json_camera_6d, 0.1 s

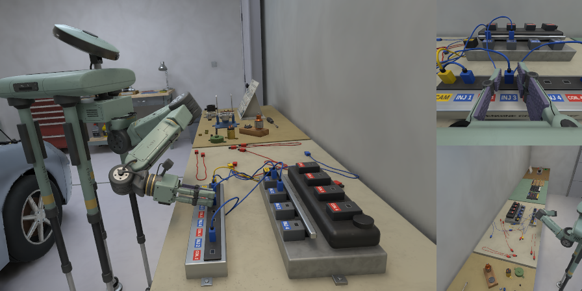R -31 143 821, 98 18 5, 0 29 -96, 31. Base. Camera 447, -8 -95 -29
{"arm": {"position": [-0.031, 0.143, 0.821], "rotation": [0.192, -0.940, -0.281, -0.001, 0.286, -0.958], "gripper": 0.031}, "base": [0.000, 0.000, 0.000]}

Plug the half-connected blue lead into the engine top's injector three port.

{"arm": {"position": [-0.035, 0.142, 0.822], "rotation": [0.192, -0.940, -0.281, -0.001, 0.287, -0.958], "gripper": 0.031}, "base": [0.000, 0.000, 0.000]}
